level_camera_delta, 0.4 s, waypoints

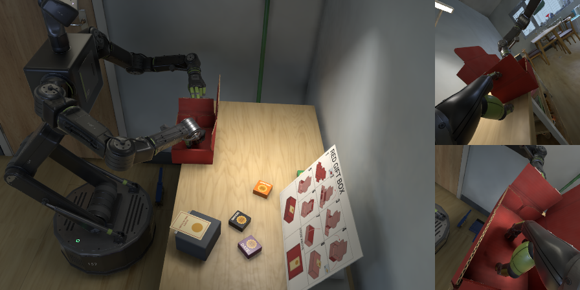R -89 1091 1192, 0 100 1, 12 -1 99, 59, tips 16 7 124, 23 82 125, 6 81 125, -10 41 65, -21 39 59. L -89 1047 1444, 7 85 -52, -15 52 84, 83, tips 15 -40 124, 25 -135 106, 4 -141 112, -10 -38 59, -21 -38 55. Base. Camera 1888, 1 67 74, 100 -2 0

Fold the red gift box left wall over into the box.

R498512498501500501497t499504500i500500500m500502501r500500500l500500500 L503499454494504498499t500501500i501500500m501503503r500500500l500500501 B500500500
